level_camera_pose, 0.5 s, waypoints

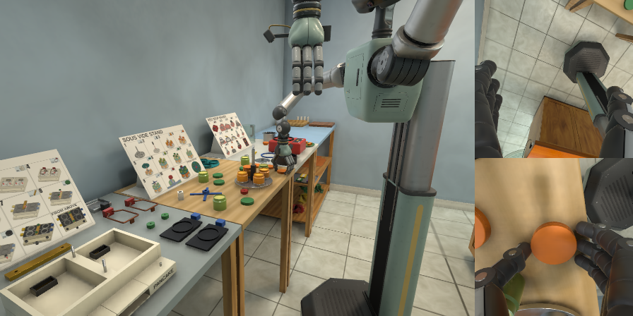R 238 449 1346, 0 100 0, 79 0 -62, 53, tips 0 -36 145, 23 34 146, 0 35 146, -23 33 146. L 158 5 635, 0 100 0, 13 0 99, 126, tips 0 76 145, 23 -74 147, 0 -74 147, -23 -74 147. Base. Camera 466, -1 27 96, 100 2 0
R560612586500600500579500438053t500500500i500500500m500500500r500500500 L540501409500600500513500599126t500500500i500500500m500500500r500500500 B500500500

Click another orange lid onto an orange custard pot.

R559613587499600500578500438052t500501500i500494500m500500501r500492500 L539501409500600500514500599126
